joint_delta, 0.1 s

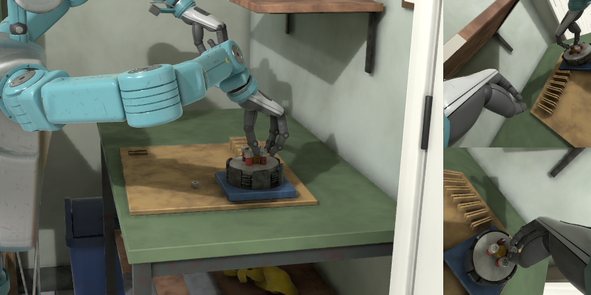R joints 134 67 -109 114 74 -66 51, 577 -318 106, 0 0 -100, 100 -1 0, 15, tips 15 32 124, 24 60 125, 6 64 126. L joints 145 26 -111 89 -72 44 -159, 623 25 235, 13 -12 -98, -73 66 -17, 1, tips 16 -35 124, 16 -59 125, 7 -43 74. Torso joints 140. Base. Camera -154 -1614 561, 42 86 -29, 90 -44 1

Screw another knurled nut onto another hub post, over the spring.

R515497495493514496491504t500496501i500500500m500500500 L497499499499499498499501t500501500i500500500m500500500 T502 B500500500
